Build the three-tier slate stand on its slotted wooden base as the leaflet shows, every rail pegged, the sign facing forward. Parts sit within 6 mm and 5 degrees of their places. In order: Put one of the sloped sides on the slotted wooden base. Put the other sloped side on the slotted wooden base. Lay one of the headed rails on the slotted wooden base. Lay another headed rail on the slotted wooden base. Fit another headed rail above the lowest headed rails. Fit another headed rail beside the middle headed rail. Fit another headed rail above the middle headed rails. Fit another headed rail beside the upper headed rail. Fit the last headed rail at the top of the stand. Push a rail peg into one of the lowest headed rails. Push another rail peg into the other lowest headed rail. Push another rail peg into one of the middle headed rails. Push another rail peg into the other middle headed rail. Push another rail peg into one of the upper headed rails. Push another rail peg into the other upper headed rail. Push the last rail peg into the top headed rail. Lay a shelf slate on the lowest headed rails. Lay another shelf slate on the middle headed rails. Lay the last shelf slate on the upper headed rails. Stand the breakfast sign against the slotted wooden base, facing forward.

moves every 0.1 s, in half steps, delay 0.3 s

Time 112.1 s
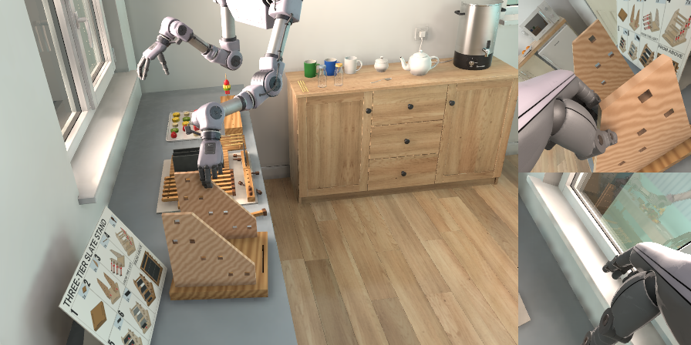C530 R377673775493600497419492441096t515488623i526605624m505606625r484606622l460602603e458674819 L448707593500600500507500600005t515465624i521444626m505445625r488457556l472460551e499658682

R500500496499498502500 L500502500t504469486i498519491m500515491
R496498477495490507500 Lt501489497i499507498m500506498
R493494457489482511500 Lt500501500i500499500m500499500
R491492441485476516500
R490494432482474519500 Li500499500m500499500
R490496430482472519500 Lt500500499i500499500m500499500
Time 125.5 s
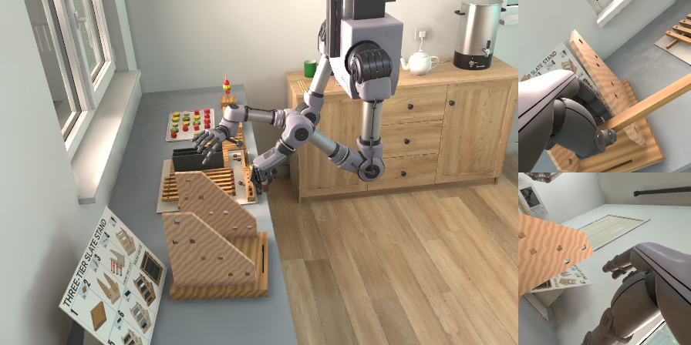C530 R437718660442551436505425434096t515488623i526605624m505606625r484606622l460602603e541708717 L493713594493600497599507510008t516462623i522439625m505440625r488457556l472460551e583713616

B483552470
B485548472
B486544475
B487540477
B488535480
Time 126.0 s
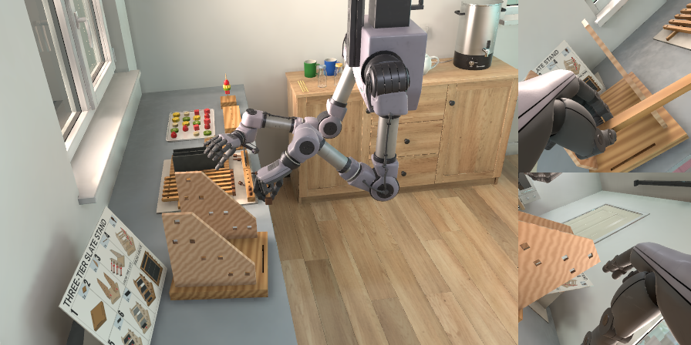C530 R449718648435551444497425434096t515488623i526605624m505606625r484606622l460602603e559708692 L497713576492600498600507498008t516462623i522439625m505440625r488457556l472460551e588713586

B490528484
B492523487
R499500502 B494518490
B496512493
B498506496
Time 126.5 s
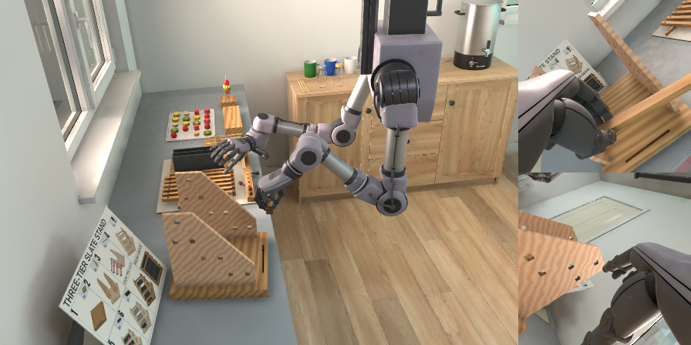C530 R456719639431551450492425435096t515488623i526605624m505606625r484606622l460602603e569708674 L497713564492600498599507490008t516462623i522439625m505440625r488457556l472460551e589713567

B499503498
B496504496
B492509492
B487515487
B483520483
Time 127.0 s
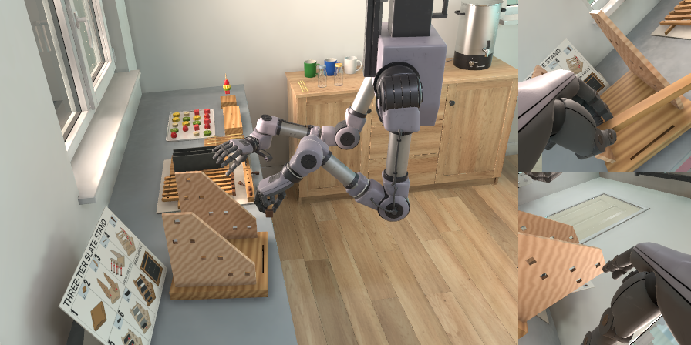C530 R458719637429551451490425435096t515488623i526605624m505606625r484606622l460602603e572708669 L497713560492600499599508487008t516462623i522439625m505440625r488457556l472460551e589713561

B478525479
B475530475
B471534472
Lt503470484 B468538469
B465542465
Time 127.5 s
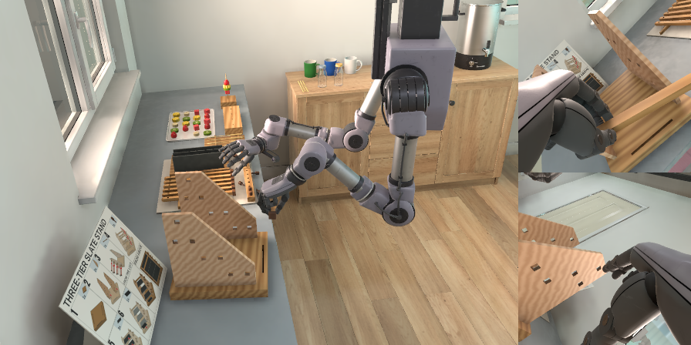C530 R465718636427551455487425436096t515488623i526605624m505606625r484606622l460602603e581708662 L500713557492600499598508482008t516462623i522439625m505440625r488457556l472460551e593713553

B463544462
B460548458
B458551457
B456554455
B455555454
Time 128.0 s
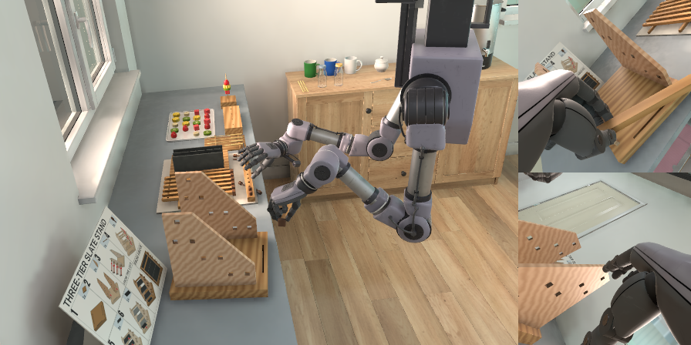C530 R482718629422551464479425438096t515488623i526605624m505606625r484606622l460602603e600708641 L508713547492600500595508471008t515462623i522439625m505440625r488457556l472460551e599713532

B453557452
B452558452
B453557453
B453558451
B453558451
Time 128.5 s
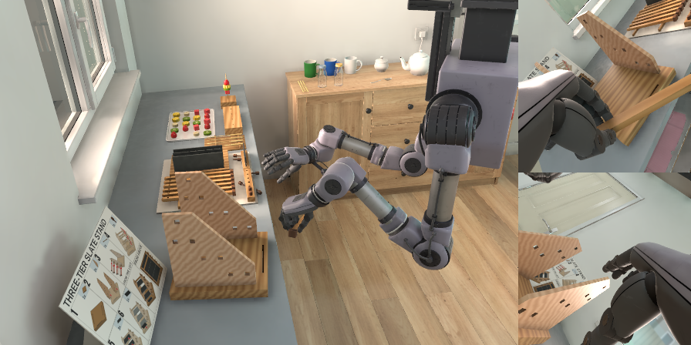C530 R504718618417551478469425442096t515488623i526605624m505606625r484606622l460602603e623708610 L516713532492600501589508455008t515462623i522439625m505440625r488457556l472460551e603713502

B454556453
B456554455
B457552456
B458550457
B460548460
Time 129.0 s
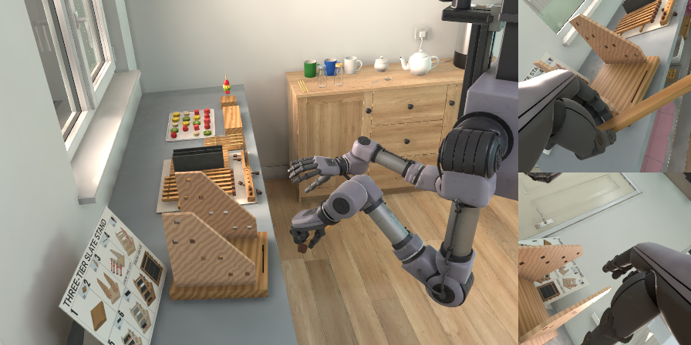C530 R524719603415551491460425448096t515488623i526605624m505606625r484606622l460602603e641708572 L522713516493600502581507441008t515462623i522439625m505440625r488457556l472460551e602713470

B463544463
B466541465
B470536469
B473532473
B477527477
